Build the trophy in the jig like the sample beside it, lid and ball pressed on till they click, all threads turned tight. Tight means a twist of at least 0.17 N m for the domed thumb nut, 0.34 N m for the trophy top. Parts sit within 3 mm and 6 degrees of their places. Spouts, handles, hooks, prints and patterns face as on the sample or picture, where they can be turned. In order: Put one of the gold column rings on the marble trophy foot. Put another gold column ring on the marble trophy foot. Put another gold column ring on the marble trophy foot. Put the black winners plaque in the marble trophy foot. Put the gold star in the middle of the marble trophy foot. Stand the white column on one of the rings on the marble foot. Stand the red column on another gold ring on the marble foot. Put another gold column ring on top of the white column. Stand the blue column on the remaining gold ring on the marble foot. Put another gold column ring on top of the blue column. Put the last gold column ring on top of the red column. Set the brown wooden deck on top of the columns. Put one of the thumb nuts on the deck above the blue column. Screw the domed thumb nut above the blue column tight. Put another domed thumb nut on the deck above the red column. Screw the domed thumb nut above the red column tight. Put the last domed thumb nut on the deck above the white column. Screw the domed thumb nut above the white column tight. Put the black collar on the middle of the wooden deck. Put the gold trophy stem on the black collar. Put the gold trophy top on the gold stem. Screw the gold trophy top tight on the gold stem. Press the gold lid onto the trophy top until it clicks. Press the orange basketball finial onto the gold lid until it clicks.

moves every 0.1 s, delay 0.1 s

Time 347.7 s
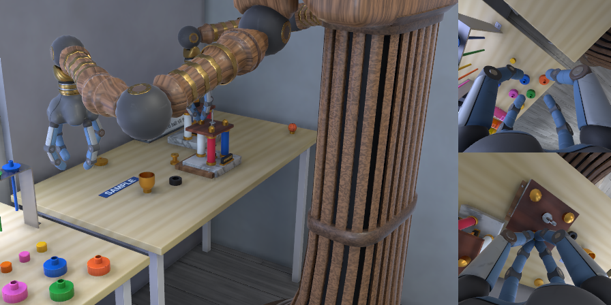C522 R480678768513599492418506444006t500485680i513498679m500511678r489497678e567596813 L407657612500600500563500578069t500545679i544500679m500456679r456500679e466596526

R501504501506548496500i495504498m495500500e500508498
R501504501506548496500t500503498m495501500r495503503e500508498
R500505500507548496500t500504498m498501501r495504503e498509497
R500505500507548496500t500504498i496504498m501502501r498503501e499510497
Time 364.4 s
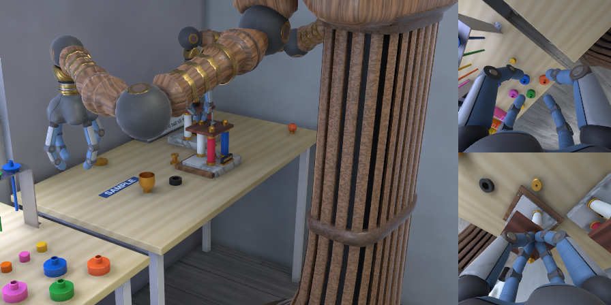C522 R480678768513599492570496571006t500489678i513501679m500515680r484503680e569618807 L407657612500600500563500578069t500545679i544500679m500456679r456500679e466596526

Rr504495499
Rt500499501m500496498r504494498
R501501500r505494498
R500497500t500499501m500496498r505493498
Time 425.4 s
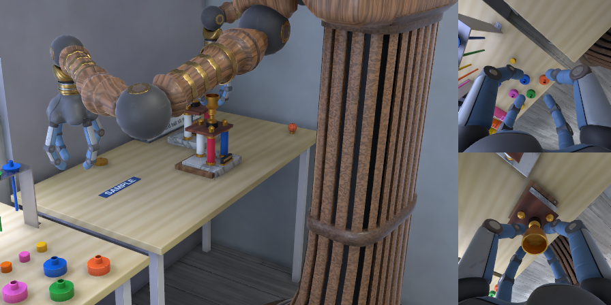C522 R491659761500600500587500450058t500462678i538500679m500539679r462500679e576571819 L407657612500600500563500578069t500545679i544500679m500456679r456500679e466596526

R501499500500452500500e497495499
R501499500500454500500
R502499500500458500500e499495500
R502499500499466500500
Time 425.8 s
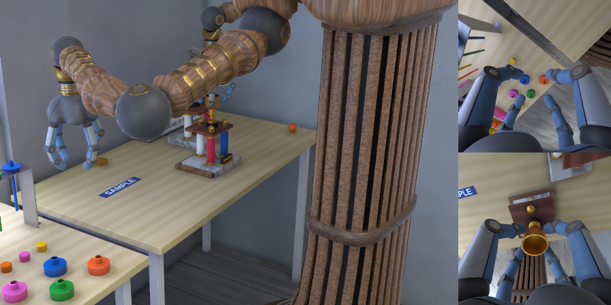C522 R491659761500600501599500511058t500462678i538500679m500539679r462500679e575569819 L407657612500600500563500578069t500545679i544500679m500456679r456500679e466597526

R502500500500482501500
R502500500500495501500
hold
hold
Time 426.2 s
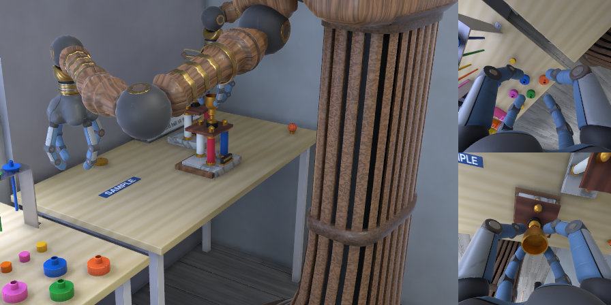C522 R491659760499600500591500541058t500462678i538500679m500539679r462500679e576568819 L407657612500600500563500578069t500545679i544500679m500456679r456500679e466596526

R501500500500501500500t500503500i497500500m500495500r504500500
R501500500500502500500t500504500i495500500m500494500r505500500
R502499500500503500500t500504500m500494500r505500500
R502499500500503500500t500501500i499500500m500498499r501500500
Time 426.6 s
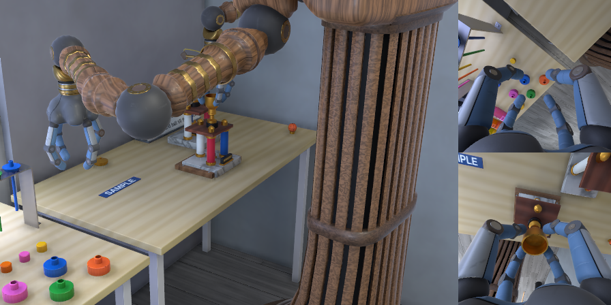C522 R491659760500600500592500540051t500465679i536500679m500536680r465500679e576568819 L407657612500600500563500578069t500545679i544500679m500456679r456500679e466596526

R501500500500502500500t500504498i493500497m500491496r508500496
R501500500500505500500t500510495i485501493m499484492r516500492
R501499500500517500500t500513494i480501490m499479490r521500490
R501498500500530500500e499501500
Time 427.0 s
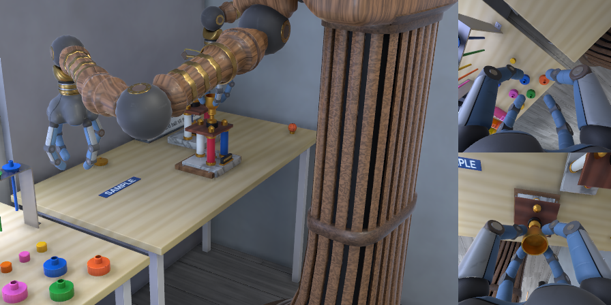C522 R491659760500600500595500532048t500466678i534500678m500534678r466500678e575569819 L407657612500600500563500578069t500545679i544500679m500456679r456500679e466596526

R502498500500540501500i481500492r519500491
R502498500500545501500m500480491e500502500
R501498500500546500500
R501498500500547500500
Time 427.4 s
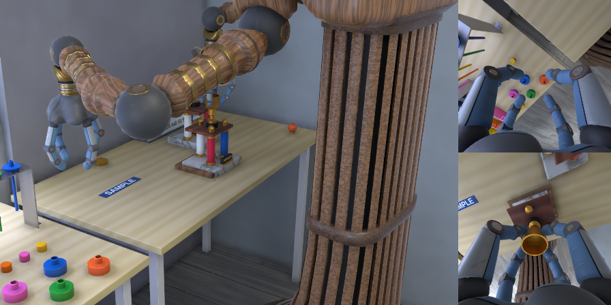C522 R491659760499600500598501480048t500466678i534500678m500534678r466499678e576570819 L407657612500600500563500578069t500545679i544500679m500456679r456500679e466596526

R501498500500547500500e499505500
R501498500500547500500
R501498500500547500500e499504500
R502498500500547501500
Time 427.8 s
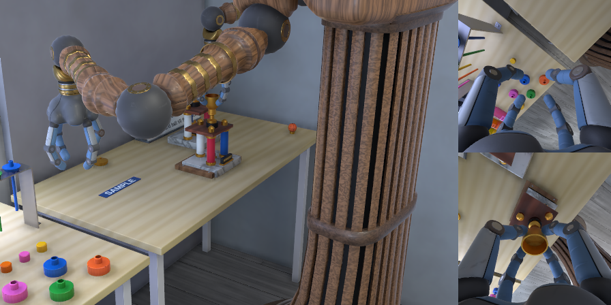C522 R491660760500600500554500416048t500466678i534500678m500534678r467500678e576573819 L407657612500600500563500578069t500545679i544500679m500456679r456500679e466596526

R502498500500546501500e501505500
R501498500500546500500
R501498500500547500500e499506500
R502498500500547500500e499503500
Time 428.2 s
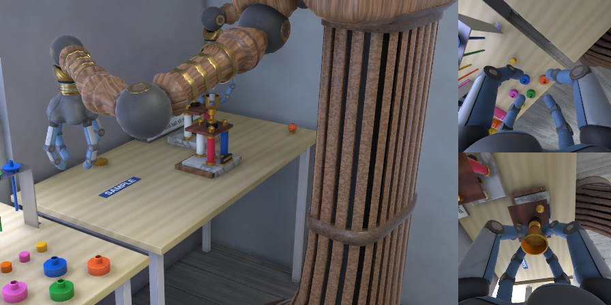C522 R491660760500600500486500401048t500466678i534500678m500533678r466499678e576575819 L407657612500600500563500578069t500545679i544500679m500456679r456500679e466596526

R502498500500547500500
R501498500500547501500
R502498500500547501500e501506500
R502498500499547500500
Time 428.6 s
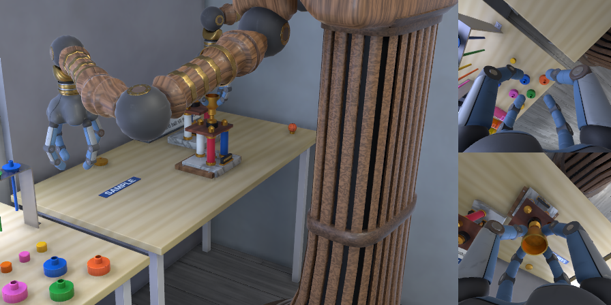C522 R491660760500600500424500435048t500466678i534500678m500533678r466499678e577578819 L407657612500600500563500578069t500545679i544500679m500456679r456500679e466596526

R501498500500546500500
R501498500500546501500e499505499
R502498500500547501500
R502498500500547500500
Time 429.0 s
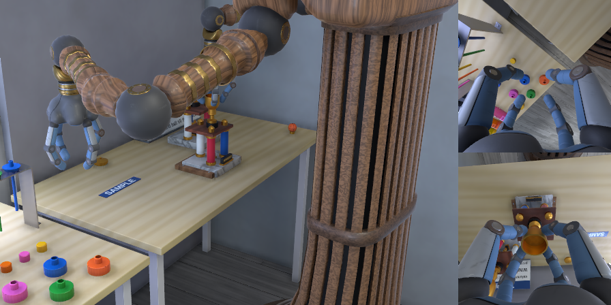C522 R491660760500600500400500491048t500466678i534500678m500533678r466499678e577580819 L407657612500600500563500578069t500545679i544500679m500456679r456500679e466596526

R501498500500547500500e499509499
R501498500500547500500
R502498500500547501500r519502491e500506499
R502498500500546501500
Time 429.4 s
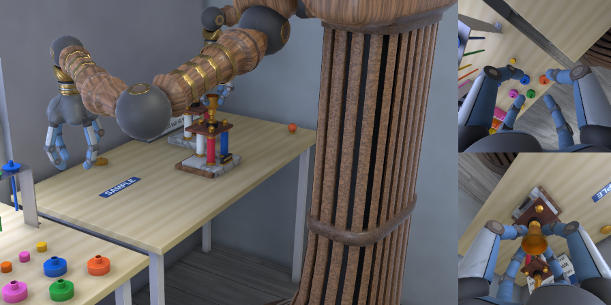C522 R491660761500600500425500566048t500466678i534500678m500533678r466499678e578585819 L407657612500600500563500578069t500545679i544500679m500456679r456500679e466596526

R501498500500546500500
R501498500500547500500e498510498
R501498500500547500500
R501498500500547500500e500509499
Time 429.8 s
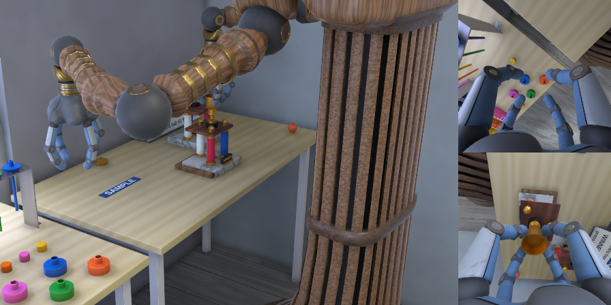C522 R491660761500600500486500599048t500466678i534500678m500533678r466500678e578590818 L407657612500600500563500578069t500545679i544500679m500456679r456500679e466596526

R501498500500546500500
R501498500501541500500
R501498500501533501500e500507499
R501498500500518501500
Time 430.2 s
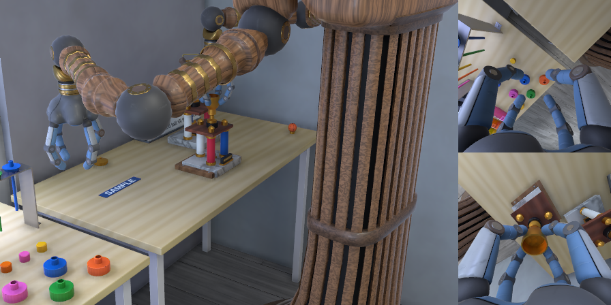C522 R491660761500600500548500588048t500466678i534499678m500534678r466500678e579594817 L407657612500600500563500578069t500545679i544500679m500456679r456500679e466596526

R501498500500506500500
hold
hold
R501498500500500500500t500508497i488500495m500487495r513500495
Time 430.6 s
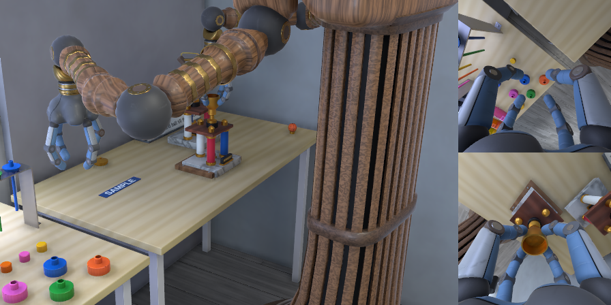C522 R491660760500600500557500582048t500466678i534499678m500534678r466500678e579594817 L407657612500600500563500578069t500545679i544500679m500456679r456500679e466596526

R501498500500501500500t500502499i497500499m500497499r503500499
R501498500500502500500t500499500i501500500m500501500r499500500
R501499500500500500500t500499500i501500500m500501500r499500500
R502499500500486500500t500498500i502500500m500501500r499500500
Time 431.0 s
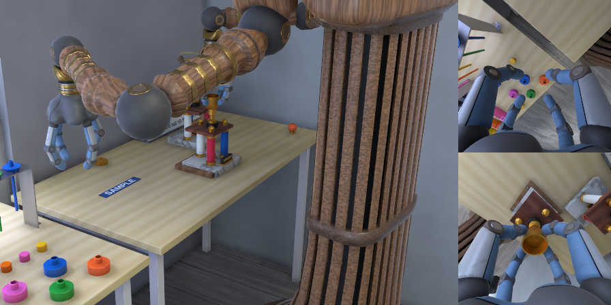C522 R491659760500600500558500581052t500465678i535499679m500536679r464501679e578594817 L407657612500600500563500578069t500545679i544500679m500456679r456500679e466596526

R502499500500470500500m500501499r499500499e500492502
R502500500500460500500
R502500500500455500500t500501500e497488501
R501499500500453500500t500501500
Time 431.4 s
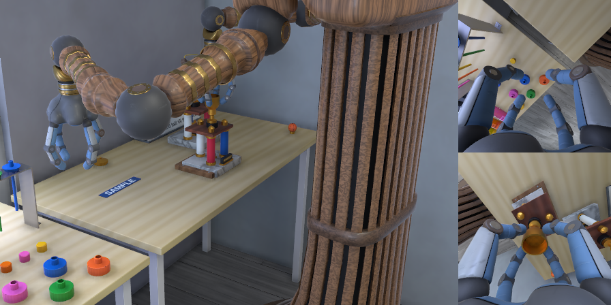C522 R491660760500600501506499600054t500463678i537499679m500537678r463500678e578590818 L407657612500600500563500578069t500545679i544500679m500456679r456500679e466596526

R501499500500452500500t500499500i501500500m500501500r499500500e499489502
R502500501500452500500
R502499501500453500500r499500501e499490501
R501499500499453500500t500499501i501501500m500501501
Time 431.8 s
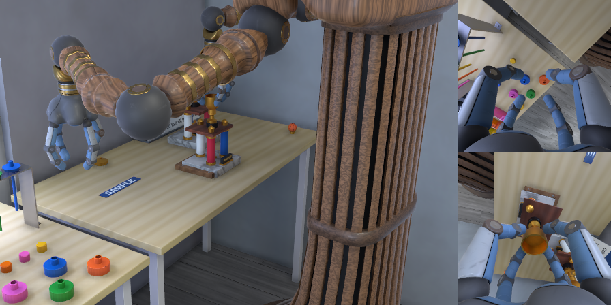C522 R491660761500600501439499579055t500463678i538499679m500538678r462500678e578585819 L407657612500600500563500578069t500545679i544500679m500456679r456500679e466596526

R501499500500453500500e496489500
R501499500500453500500m500501500
R502499500500452500500
R502499500500452500500e498493500
